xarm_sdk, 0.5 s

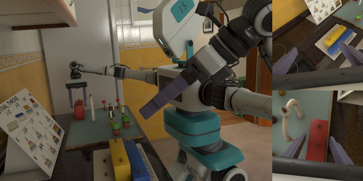R 508 -499 90, 8 48 -87, 99 -17 0, 71. L 411 437 310, 50 -59 -64, -76 -64 0, 128. Base. Camera 626 870 450, -34 -92 -22, -93 36 -8
right.set_servo_cartesian([508.1, -499.0, 89.6, -180.0, -29.1, 80.1])
right.set_gripper_position(475)
left.set_servo_cartesian([410.8, 437.1, 310.3, -179.9, -50.1, -50.0])
left.set_gripper_position(850)
base.move(0.0, 0.0, 0.0)

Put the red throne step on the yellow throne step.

right.set_servo_cartesian([508.1, -498.9, 89.6, -180.0, -29.1, 80.1])
right.set_gripper_position(262)
left.set_servo_cartesian([410.8, 437.2, 310.3, -179.9, -50.1, -49.9])
base.move(0.1, 0.0, 0.0)
